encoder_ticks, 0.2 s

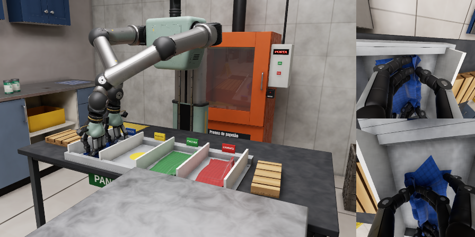R joints 89 -2 -128 77 -60 5 72, 518 -32 27, 2 -14 -99, -16 98 -14, 0, tips 0 -10 144, 23 65 146, 0 6 144, -23 18 147. L joints 81 -1 -126 42 -42 26 -114, 667 1 28, 5 -28 -96, 14 -95 28, 0, tips 0 8 144, 23 -18 147, 0 -9 144, -23 -18 147. Torso joints 818. Base. Camera 1359 950 460, -79 -56 -25, -58 81 1
3065,2024,587,2922,1363,2106,2862,0,0,-10,144,23,65,146,0,6,144,-23,18,147,2975,2036,613,2530,1570,2345,755,0,0,8,144,23,-18,147,0,-9,144,-23,-18,147,818,0,0,2048

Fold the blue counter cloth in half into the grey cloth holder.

3065,2021,586,2931,1357,2098,2871,0,0,3,137,23,65,147,0,-11,135,-23,18,146,2975,2037,613,2530,1570,2345,755,0,0,-6,137,23,-19,147,0,8,136,-23,-19,147,818,0,0,2048
